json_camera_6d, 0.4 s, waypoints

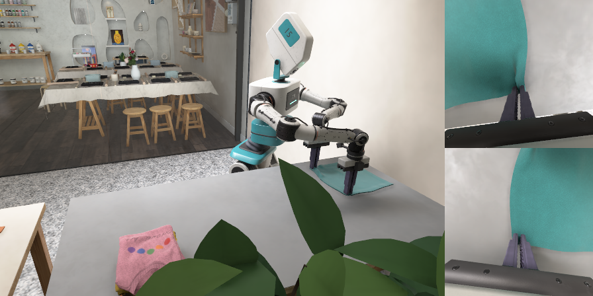R 565 194 1316, 0 92 38, 95 -12 29, 7. L 482 96 1550, 0 93 38, -95 12 -30, 7. Base. Camera 1478, 0 -92 -38
{"right": {"position": [0.565, 0.194, 1.316], "rotation": [-0.319, -0.363, 0.876, 0.948, -0.122, 0.294], "gripper": 0.007}, "left": {"position": [0.482, 0.096, 1.550], "rotation": [0.319, 0.360, -0.877, -0.948, 0.117, -0.297], "gripper": 0.007}, "base": [0.000, 0.000, 0.000]}

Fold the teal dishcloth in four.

{"right": {"position": [0.566, 0.196, 1.317], "rotation": [-0.320, -0.366, 0.874, 0.947, -0.123, 0.296], "gripper": 0.004}, "left": {"position": [0.486, 0.098, 1.554], "rotation": [0.321, 0.364, -0.874, -0.947, 0.125, -0.296], "gripper": 0.007}, "base": [0.000, 0.000, 0.000]}
